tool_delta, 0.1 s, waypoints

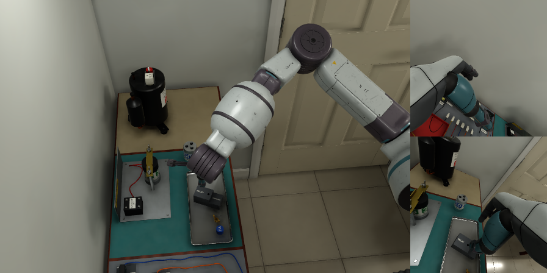R -11 1104 755, -6 100 2, 24 0 97, 36, tips 21 19 153, 22 97 155, 9 54 93. L -1 835 147, -48 44 76, 78 -17 60, 119, tips 21 13 152, 30 -130 154, 6 -130 154. Base. Camera 1259, -1 77 63, 100 1 0

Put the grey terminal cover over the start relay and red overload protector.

R492493529500496507501t500501500i500500500m500500500 L501500500500500500500 B500501500
